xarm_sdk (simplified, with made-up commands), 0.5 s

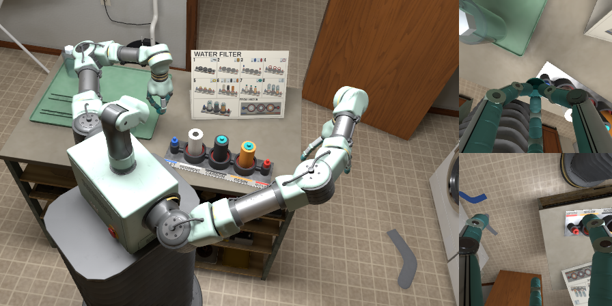R 599 -283 321, 0 0 -100, 0 100 0, 142, tips 0 -82 147, 71 41 147, -71 41 147. L 369 311 204, 0 1 -100, 99 12 0, 10, tips 0 13 146, 12 -7 146, -11 -6 146. Base. Camera -267 -609 1321, 48 41 -78, 73 -68 9
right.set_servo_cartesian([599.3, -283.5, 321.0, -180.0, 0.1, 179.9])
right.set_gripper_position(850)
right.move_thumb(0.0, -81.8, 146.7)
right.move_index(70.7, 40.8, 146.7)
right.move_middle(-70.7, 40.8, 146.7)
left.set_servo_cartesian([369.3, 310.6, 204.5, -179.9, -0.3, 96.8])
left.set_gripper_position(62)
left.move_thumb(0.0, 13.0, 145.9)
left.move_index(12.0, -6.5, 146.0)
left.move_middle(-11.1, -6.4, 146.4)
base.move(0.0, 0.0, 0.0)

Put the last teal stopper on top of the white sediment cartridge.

right.set_servo_cartesian([599.3, -284.3, 320.9, -180.0, 0.1, 179.9])
left.set_servo_cartesian([419.6, 180.8, 196.0, -180.0, 0.0, 96.8])
left.set_gripper_position(0)
left.move_thumb(0.0, 5.7, 142.1)
left.move_index(1.8, -1.3, 140.3)
left.move_middle(-0.2, 0.0, 140.4)
base.move(0.1, 0.0, 0.0)
